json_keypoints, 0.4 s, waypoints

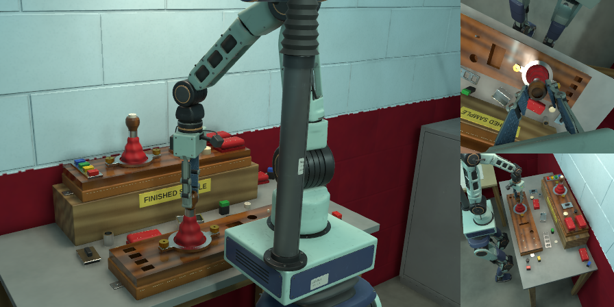R 320 123 201, 0 -1 -100, -65 76 0, 42. Base. Camera -784 779 751, 77 -55 -32, -57 -82 3
{"arm": {"points": [319.8, 123.7, 320.6, 339.7, 99.2, 200.7, 299.4, 146.8, 200.5]}, "base": [0.0, 0.0, 0.000]}

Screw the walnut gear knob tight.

{"arm": {"points": [320.1, 123.6, 319.6, 341.4, 94.9, 199.5, 296.0, 151.4, 199.8]}, "base": [0.0, -0.1, 0.000]}
